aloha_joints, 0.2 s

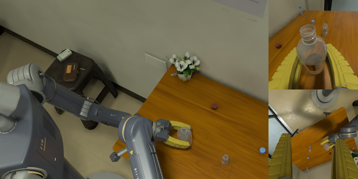R joints 96 35 -80 127 -119 120 -136, 429 -124 1136, 0 0 -100, -15 99 0, 110. L joints 11 12 -34 110 9 -61 -139, 616 47 844, 86 -27 -44, -31 -95 -2, 60. Camera 502 -561 2272, -5 54 -84, 97 -16 -16
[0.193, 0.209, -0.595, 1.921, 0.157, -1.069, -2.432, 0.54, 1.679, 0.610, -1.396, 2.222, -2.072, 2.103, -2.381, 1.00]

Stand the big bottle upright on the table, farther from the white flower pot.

[0.166, 0.215, -0.593, 1.878, 0.128, -0.978, -2.441, 0.47, 1.679, 0.610, -1.396, 2.222, -2.073, 2.104, -2.381, 1.00]
